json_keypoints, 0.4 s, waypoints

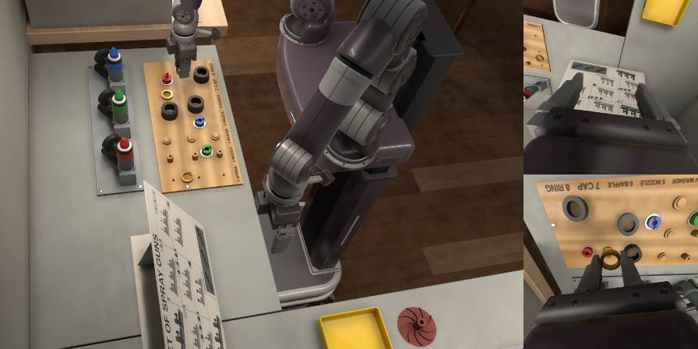R 358 -293 130, 1 0 -100, -14 99 -1, 35. L 282 364 358, 0 1 -100, 0 100 1, 94. Base. Camera 563 840 1315, -25 -51 -82, -96 22 15
{"right": {"points": [356.8, -292.6, 249.9, 361.7, -320.3, 130.1, 354.1, -265.9, 129.8]}, "left": {"points": [282.6, 363.4, 477.9, 282.4, 421.2, 358.2, 282.4, 307.2, 357.6]}, "base": [0.0, 0.0, 0.000]}

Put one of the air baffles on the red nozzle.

{"right": {"points": [426.4, -194.5, 337.1, 428.6, -219.0, 217.1, 423.9, -169.5, 217.2]}, "left": {"points": [282.7, 364.0, 477.8, 282.7, 421.5, 358.0, 282.6, 307.5, 357.6]}, "base": [-0.2, -0.2, 0.000]}
